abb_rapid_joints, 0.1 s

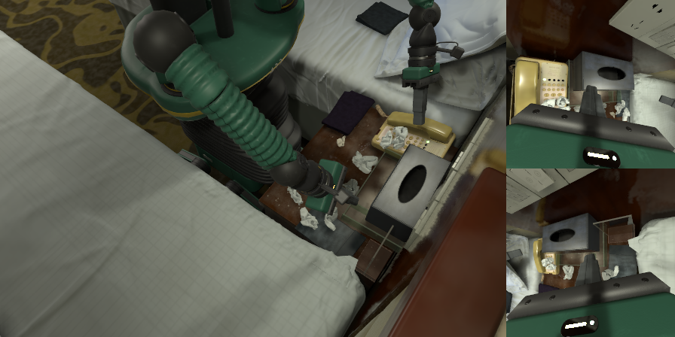R joints 40 46 33 108 34 20 -60, 569 -178 165, 38 46 -80, 24 -88 -40, 0. L joints 36 48 37 108 27 13 -45, 588 137 166, 41 -44 -80, -19 -90 40, 0. Torso joints 477. Camera 693 -599 967, -39 37 -84, 77 63 -9
T_ROB_R: MoveAbsJ [40.1,46.5,32.9,107.9,34.4,19.9,-59.6], vmax, fine, tool0;
T_ROB_R: g_MoveTo 0.0;
T_ROB_L: MoveAbsJ [36.2,47.9,36.6,107.6,26.7,12.7,-45.2], vmax, fine, tool0;
T_ROB_L: g_MoveTo 0.0;
Set_torso [477.1];

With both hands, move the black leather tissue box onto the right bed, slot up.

T_ROB_R: MoveAbsJ [42.8,52.3,38.2,106.2,35.6,16.6,-64.1], vmax, fine, tool0;
T_ROB_L: MoveAbsJ [43.4,54.0,42.3,106.9,25.4,10.6,-51.4], vmax, fine, tool0;
T_ROB_L: g_MoveTo 0.1;
